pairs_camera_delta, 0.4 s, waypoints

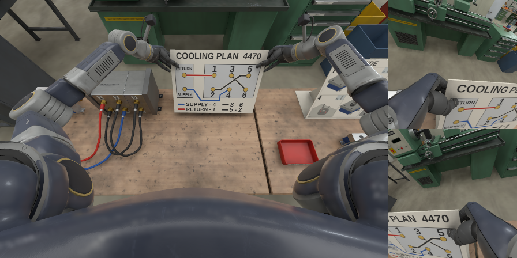R 289 -287 649, -75 38 54, 16 -69 70, 0, tips 15 40 124, 17 52 125, 3 52 125, -13 52 122, -28 49 109. L -78 -288 651, 75 38 54, 16 69 -70, 0, tips 16 -40 124, 22 -52 125, 3 -53 125, -12 -53 123, -28 -50 109. Base. Head 0 66. Camera 1580, 0 -40 -91

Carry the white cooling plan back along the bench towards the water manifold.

R: position x=+0 y=+45 z=-70 rotation rx=-0.1 ry=+0.0 rz=+0.0 thumb thumb_x=+3 thumb_y=+28 thumb_z=-13 index index_x=+3 index_y=-18 index_z=-8 middle middle_x=+1 middle_y=-7 middle_z=-4 ring ring_x=+1 ring_y=-4 ring_z=-2 little little_x=+0 little_y=+0 little_z=+0 | L: position x=+0 y=+45 z=-71 rotation rx=-0.1 ry=+0.0 rz=-0.1 grip=+1 thumb thumb_x=+2 thumb_y=-28 thumb_z=-14 index index_x=-3 index_y=+16 index_z=-7 middle middle_x=+1 middle_y=+8 middle_z=-4 ring ring_x=+1 ring_y=+7 ring_z=-4 little little_x=+0 little_y=-1 little_z=+0 | base forward=+0 left=+0 turn_left=+0.0 | head pan=+0.0 tilt=-0.1
